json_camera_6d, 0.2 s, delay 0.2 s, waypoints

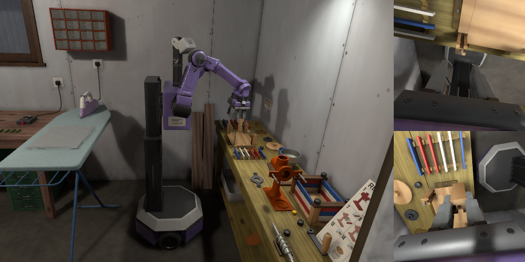R 273 -70 1650, -4 93 37, -99 1 -13, 26. L 242 -125 1908, -27 89 36, 9 39 -92, 44. Base. Camera 760, 4 -93 -38
{"right": {"position": [0.273, -0.070, 1.650], "rotation": [0.129, 0.370, -0.920, -0.991, 0.012, -0.134], "gripper": 0.026}, "left": {"position": [0.242, -0.125, 1.908], "rotation": [0.960, 0.215, 0.182, 0.085, 0.393, -0.916], "gripper": 0.044}, "base": [0.000, 0.000, 0.000]}

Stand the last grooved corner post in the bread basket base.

{"right": {"position": [0.261, -0.092, 1.699], "rotation": [0.096, 0.381, -0.920, -0.995, 0.002, -0.103], "gripper": 0.000}, "left": {"position": [0.242, -0.124, 1.908], "rotation": [0.960, 0.212, 0.180, 0.086, 0.391, -0.916], "gripper": 0.044}, "base": [0.000, 0.000, 0.000]}
